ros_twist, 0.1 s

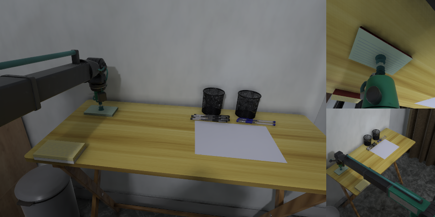R 690 -700 10, 0 0 -100, 0 -100 0, 0. Camera -110 -419 424, 70 -55 -45, -61 -79 2

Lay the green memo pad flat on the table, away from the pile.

twist: {linear: {x: 0.000, y: 0.000, z: 0.000}, angular: {x: 0.00, y: 0.00, z: 0.00}}
gripper: {position: 0.040}
